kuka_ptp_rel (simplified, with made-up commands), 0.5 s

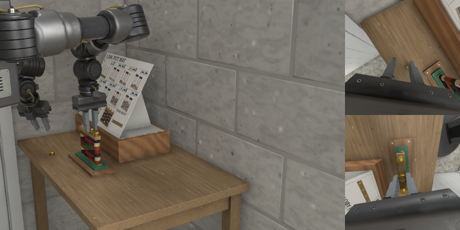R joints 93 10 -110 100 -70 -1 105, 482 -83 145, 0 0 -100, -96 28 0, 20. L joints 94 8 -130 118 -72 -36 43, 480 173 108, 44 16 -88, 35 -94 1, 34. Torso joints 776. Camera -583 -1118 589, 81 53 -26, 54 -84 -1

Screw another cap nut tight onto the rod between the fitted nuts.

R: PTP_REL {A1 2.40, A2 -0.95, A3 -3.85, A4 0.36, A5 3.73, A6 1.78, A7 0.16}
R: GRIP(34.9)
L: PTP_REL {A1 0.11, A2 -0.03, A3 -0.15, A4 0.09, A5 0.15, A6 -0.01, A7 0.07}
